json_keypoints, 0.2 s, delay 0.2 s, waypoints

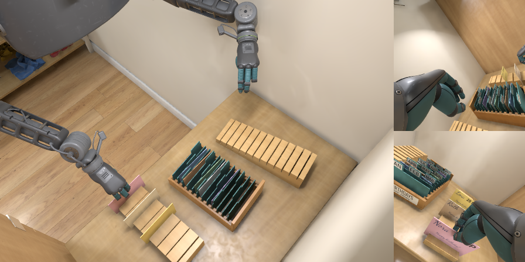R 226 -181 107, 7 1 -100, 100 5 7, 0, tips 15 38 125, 24 53 126, 6 53 126, -10 40 66. L 331 287 292, 35 -37 -86, -60 62 -51, 8, tips 15 -35 124, 24 -58 125, 6 -58 125, -10 -40 66. Base. Camera 693 -222 1063, -40 33 -86, 71 70 -7
{"right": {"points": [217.8, -181.4, 226.7, 215.9, -181.1, 106.3, 235.8, -180.1, 107.7], "thumb": [15.2, 38.4, 124.6], "index": [23.8, 53.2, 125.8], "middle": [6.3, 53.0, 125.6], "ring": [-10.0, 40.2, 65.7]}, "left": {"points": [289.6, 331.8, 395.6, 322.7, 295.8, 285.1, 339.6, 278.5, 299.4], "thumb": [14.8, -35.3, 124.1], "index": [23.9, -58.3, 125.0], "middle": [6.4, -58.5, 125.0], "ring": [-9.8, -39.9, 65.7]}, "base": [0.0, 0.0, 0.000]}

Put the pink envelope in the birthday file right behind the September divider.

{"right": {"points": [217.7, -182.8, 237.3, 215.4, -181.1, 116.9, 235.3, -180.4, 118.2], "thumb": [16.1, 49.4, 120.3], "index": [22.7, 49.6, 123.4], "middle": [6.3, 50.0, 122.6], "ring": [-10.0, 40.2, 61.7]}, "left": {"points": [289.6, 331.9, 395.9, 322.7, 295.9, 285.4, 339.6, 278.6, 299.7], "thumb": [14.8, -35.1, 124.1], "index": [23.7, -57.0, 124.8], "middle": [6.4, -58.0, 124.9], "ring": [-9.8, -39.9, 65.8]}, "base": [-0.2, 0.0, 0.000]}
